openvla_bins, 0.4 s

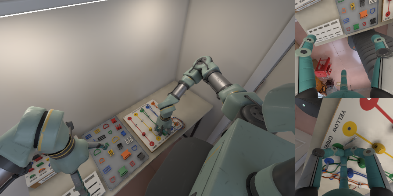R 98 210 848, 0 69 73, -65 -55 52, 0, tips 0 -7 134, 7 4 134, -7 4 134. L -204 223 433, 1 69 73, 62 -57 54, 142, tips 0 82 147, 71 -41 147, -71 -41 147. Base. Camera 1537, -1 -69 -73

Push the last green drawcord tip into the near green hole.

128 117 116 128 129 129 0 128 128 128 128 128 128 128 128 128 128 128 128 128 128 128 255 128 128 128 128 128 128 128 128 128 128 128 128
